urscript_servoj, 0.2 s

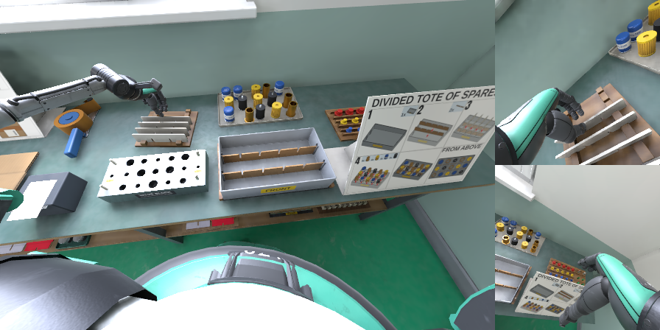R joints 10 124 32 102 117 -79 28, 418 -310 527, 0 0 -100, 100 0 0, 96, tips 15 -12 123, 21 106 124, 4 106 125, -13 107 122, -28 104 102. L joints 73 70 -83 86 61 -42 36, 577 424 83, 3 0 -100, -99 -13 -3, 12, tips 15 -33 124, 23 -61 125, 6 -61 126, -10 -40 66, -22 -39 60. Torso joints 281. Base. Head 8 53. Camera 109 11 520, 52 9 -85, 14 -99 -1
servoj([0.1723, 2.1636, 0.5538, 1.7849, 2.0363, -1.3843, 0.4876]) # right
rq_move(0) # right
set_thumb([0.015, -0.012, 0.123]) # right
set_index([0.021, 0.106, 0.124]) # right
set_middle([0.004, 0.106, 0.125]) # right
set_ring([-0.013, 0.107, 0.122]) # right
set_little([-0.028, 0.104, 0.102]) # right
servoj([1.2768, 1.2270, -1.4462, 1.5077, 1.0729, -0.7377, 0.6248]) # left
rq_move(222) # left
set_thumb([0.015, -0.033, 0.124]) # left
set_index([0.023, -0.061, 0.125]) # left
set_middle([0.006, -0.061, 0.126]) # left
set_ring([-0.010, -0.040, 0.066]) # left
set_little([-0.022, -0.039, 0.060]) # left
set_torso([0.281])
set_base([0.000, 0.000, 0.0000])
set_head([0.1437, 0.9302])

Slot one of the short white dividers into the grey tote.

servoj([0.1734, 2.1631, 0.5536, 1.7856, 2.0363, -1.3853, 0.4878]) # right
servoj([1.2661, 1.2233, -1.4488, 1.5000, 1.0622, -0.7235, 0.6318]) # left
rq_move(221) # left
set_middle([0.006, -0.060, 0.125]) # left
set_ring([-0.010, -0.040, 0.065]) # left
set_little([-0.021, -0.039, 0.059]) # left
